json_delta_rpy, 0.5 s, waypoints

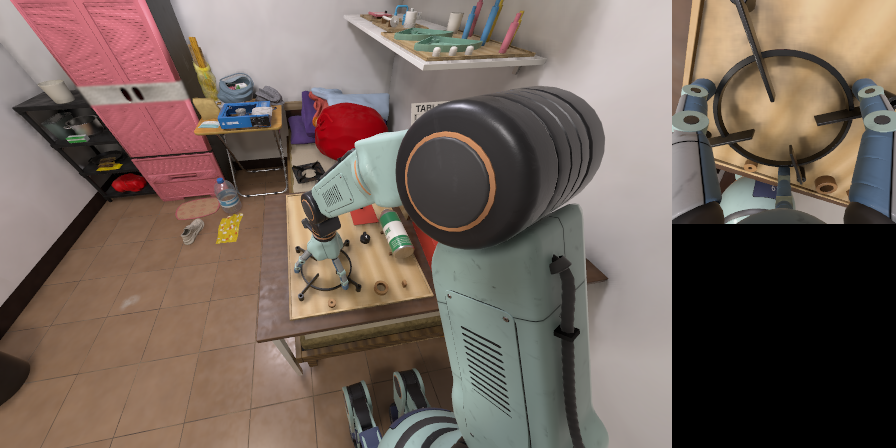R 413 147 26, -1 0 -100, -4 -100 0, 142, tips 0 -87 144, 75 43 144, -74 43 144. Base. Camera 58 194 610, 65 -14 -74, -21 -98 0

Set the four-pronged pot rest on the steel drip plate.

{"arm": {"position": {"x": 0.1, "y": 0.0, "z": 0.1}, "grip": 0.95, "thumb": {"thumb_x": 0.0, "thumb_y": 11.4, "thumb_z": 4.6}, "index": {"index_x": -15.9, "index_y": -9.1, "index_z": 7.0}, "middle": {"middle_x": 13.4, "middle_y": -7.7, "middle_z": 5.9}}, "base": {"forward": -0.2, "left": 0.0, "turn_left": 0.0}}
